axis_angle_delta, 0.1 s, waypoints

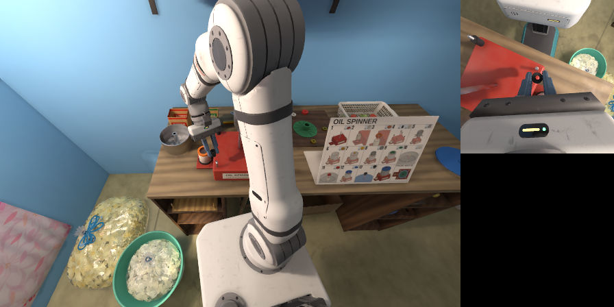R 396 102 177, -46 -13 -88, -28 96 0, 21. Base. Camera -4 132 689, 59 -15 -80, -24 -97 0

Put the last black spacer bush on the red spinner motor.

position: -2.1 -0.7 -0.8; rotation: 0.30 -0.19 -0.93 0.1; gripper: 1.5
